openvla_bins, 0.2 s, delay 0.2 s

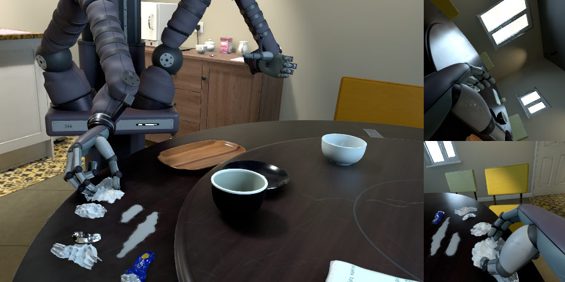R -229 96 832, 40 87 -29, -70 9 -70, 41, tips 15 14 140, 24 70 140, 6 70 141, -9 32 70, -22 32 62. L 167 -255 1212, -43 13 -90, -89 -22 39, 114, tips 15 24 137, 21 -109 141, 4 -109 141, -13 -110 136, -28 -111 118. Camera 359, 5 -94 -33

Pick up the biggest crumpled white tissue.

128 128 128 128 128 128 92 128 128 128 128 128 128 128 128 128 128 128 128 128 128 128 128 128 128 128 128 128 255 128 128 128 128 128 128 128 128 128 128 128 128 128 128 128
